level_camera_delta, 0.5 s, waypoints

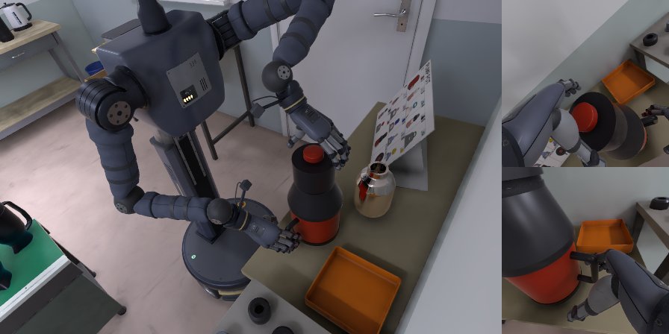R -25 791 516, 51 74 43, 64 0 -77, 93, tips 15 -7 124, 21 100 125, 4 101 125, -12 102 122, -28 101 104. L 73 539 558, 0 100 0, -75 0 66, 96, tips 15 27 115, 21 -121 115, 4 -121 116, -12 -122 112, -28 -118 91. Camera 860, -12 70 71, 99 17 0

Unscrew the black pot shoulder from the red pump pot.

R500500500500500500499t500499500i500501500m500500500r500500500l500500500 L500500501500594501500t500500500m500501500r500500500l500500500
